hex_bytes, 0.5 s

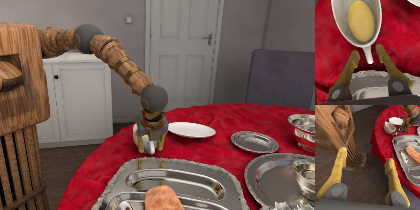R -443 78 387, 28 58 76, 86 20 -47, 100. L -12 381 685, -5 90 43, 98 -5 21, 45. Camera 438, 1 33 94, 100 -3 0

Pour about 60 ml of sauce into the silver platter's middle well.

8008008008008008000008028028028098117FDFF6
